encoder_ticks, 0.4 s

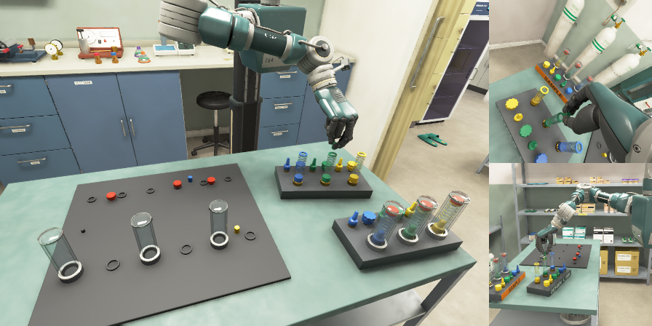R joints 106 43 -110 118 55 -65 82, 542 -70 174, 5 1 -100, 99 9 5, 4, tips 15 35 124, 24 53 126, 6 56 126, -10 41 59, -22 41 53. Torso joints 734. Base. Camera 952 -562 501, -72 39 -57, 45 89 4
3249,2540,793,3394,2670,1309,2976,4,15,35,124,24,53,126,6,56,126,-10,41,59,-22,41,53,734,0,0,2048

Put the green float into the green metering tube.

3233,2533,773,3389,2640,1324,2996,0,16,41,123,23,49,125,6,54,124,-10,41,59,-21,40,54,734,0,0,2048
